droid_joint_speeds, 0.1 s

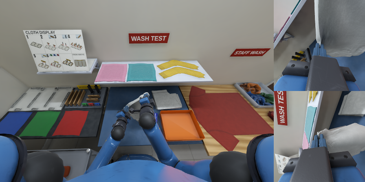R joints -41 -4 141 -42 -80 92, 481 -64 1191, 93 -8 -37, -37 -44 -82, 7. L joints -31 -23 129 -33 -43 -19, 466 80 1056, 93 -13 -34, -35 -55 -75, 4. Torso joints 766. Base. Head 0 50. Camera 108 0 1688, 64 0 -77, 0 -100 0

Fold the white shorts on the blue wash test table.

[-0.02, -0.03, 0.03, -0.02, 0.01, -0.03, 0.93, 0.00, 0.02, 0.01, 0.03, -0.06, 0.00, 1.00, 0.000, 0.000, 0.000, 0.00, 0.00, 0.00]
